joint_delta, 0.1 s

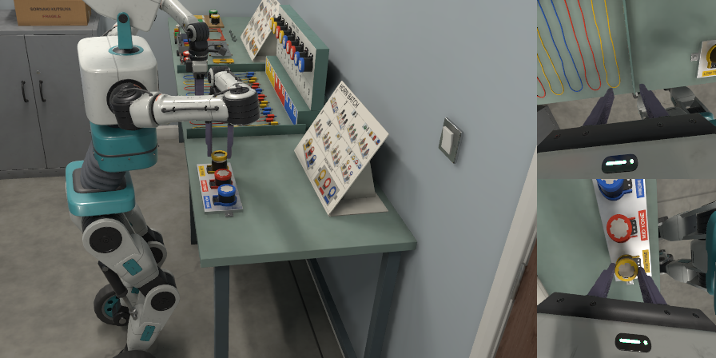R joints 102 35 -97 126 98 -84 -154, 329 -105 79, 0 0 -100, -90 43 0, 53. L joints 137 47 -126 130 -65 73 -119, 330 195 131, 0 0 -100, -13 -99 0, 60. Torso joints 341. Base. Camera -80 -1683 937, 30 81 -50, 95 -32 5

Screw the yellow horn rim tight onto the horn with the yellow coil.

R494486499492493502485490
